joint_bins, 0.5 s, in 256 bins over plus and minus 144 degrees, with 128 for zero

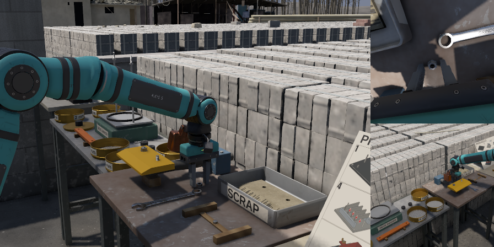R joints -18 18 92 0 70 -76, 789 233 18, 0 0 -100, -100 -7 0, 35. Camera 252 -833 511, 40 88 -25, 91 -42 -1

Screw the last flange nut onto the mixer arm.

128 128 128 128 128 128 9
